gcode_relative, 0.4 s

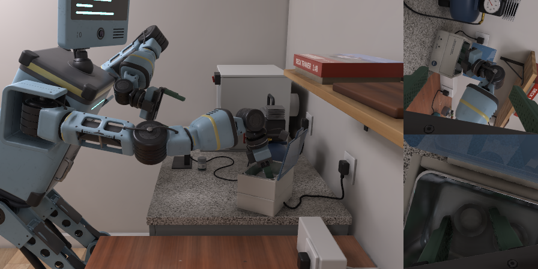R 757 -204 874, 35 1 -94, -2 -100 -2, 48. L 451 -40 1048, 90 -28 -33, 32 -9 94, 110. Camera 541 -1333 1345, 0 96 -27, 100 0 0

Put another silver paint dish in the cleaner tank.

T1 G91 G1 X-0.4 Y0.7 Z18.3
